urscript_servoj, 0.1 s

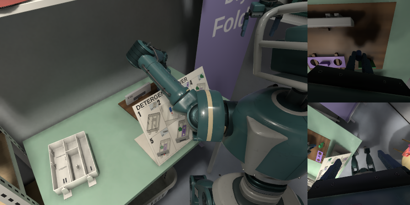R joints 144 4 -126 59 -31 99 -138, 468 -46 413, 0 0 -100, 0 -100 0, 110. L joints -55 136 25 85 122 -57 50, 503 386 70, 1 1 -100, 55 -84 0, 18. Torso joints 389. Base. Camera -355 325 761, 72 9 -69, 8 -100 -5
servoj([2.5105, 0.0711, -2.1907, 1.0363, -0.5464, 1.7266, -2.4065]) # right
rq_move(0) # right
servoj([-0.9560, 2.3688, 0.4284, 1.4808, 2.1352, -0.9965, 0.8706]) # left
rq_move(213) # left
set_torso([0.389])
set_base([0.000, 0.000, 0.0000])

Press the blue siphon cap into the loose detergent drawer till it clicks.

servoj([-0.7868, 2.3226, 0.3479, 1.5615, 2.1481, -1.0605, 0.9725]) # left
rq_move(254) # left
set_base([0.000, 0.000, 0.0001])
